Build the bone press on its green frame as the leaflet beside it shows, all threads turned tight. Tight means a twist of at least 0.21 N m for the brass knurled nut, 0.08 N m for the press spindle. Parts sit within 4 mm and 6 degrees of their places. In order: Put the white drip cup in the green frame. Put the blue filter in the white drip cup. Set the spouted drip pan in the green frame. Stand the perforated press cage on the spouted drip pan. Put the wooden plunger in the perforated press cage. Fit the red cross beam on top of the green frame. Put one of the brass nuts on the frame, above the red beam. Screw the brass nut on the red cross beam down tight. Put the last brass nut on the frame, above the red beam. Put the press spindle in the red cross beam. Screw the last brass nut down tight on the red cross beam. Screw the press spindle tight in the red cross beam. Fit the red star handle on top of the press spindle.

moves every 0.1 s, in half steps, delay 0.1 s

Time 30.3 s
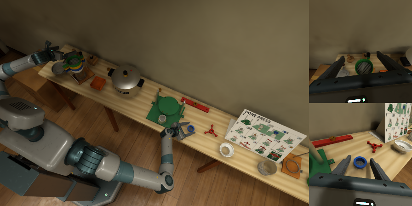C563 R590844376579550536542500409076e526782272 L353767493522557579596500473128e260753416

hold
R500500500500500500496
hold
R501498498500500500496
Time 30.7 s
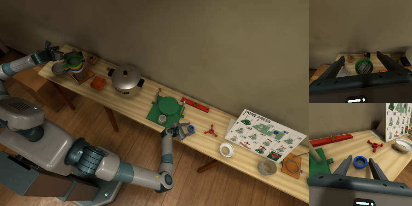C563 R590844376579550536542500409068e526783272 L353767493522557579596500473128e260753416

hold
R498496499500500500496
hold
R498498499500500500496
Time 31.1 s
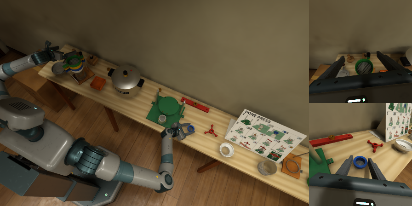C563 R590844376579550536542500409060e526782272 L353767493522557579596500473128e260753416

hold
R499498497500500500496
hold
hold
hold
